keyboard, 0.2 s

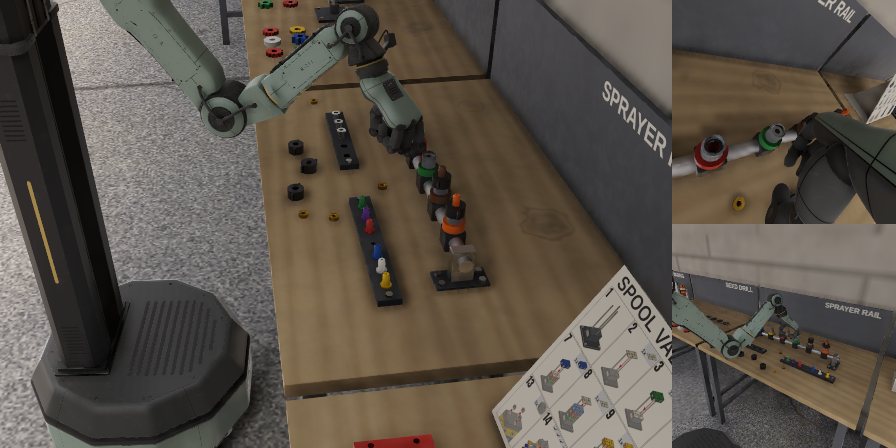R 109 769 1351, -12 98 12, 71 17 -69, 15, tips 22 33 129, 23 80 131, 8 52 90, -13 48 80. Base. Camera 1685, 0 58 82, 100 1 0

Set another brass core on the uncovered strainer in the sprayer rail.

> a9 f27 w16 e8
